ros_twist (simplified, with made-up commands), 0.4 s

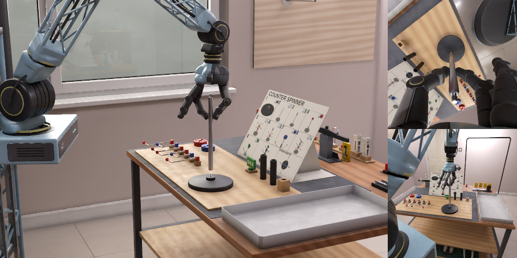R 645 147 268, -4 1 -100, -98 19 4, 9, tips 0 -17 175, 30 98 175, 0 15 178, -30 98 176. Base. Camera 565 -1870 702, 1 97 -24, 100 -1 -1

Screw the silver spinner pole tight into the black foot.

twist: {linear: {x: 0.000, y: 0.004, z: -0.011}, angular: {x: 0.00, y: 0.00, z: 0.00}}
gripper: {position: 0.000}
thumb: {thumb_x: 0.000, thumb_y: 0.000, thumb_z: 0.000}
index: {index_x: 0.000, index_y: 0.000, index_z: 0.000}
middle: {middle_x: 0.000, middle_y: 0.000, middle_z: 0.000}
ring: {ring_x: 0.000, ring_y: 0.000, ring_z: 0.000}
cmd_vel: {linear: {x: 0.000, y: 0.000}, angular: {z: 0.000}}
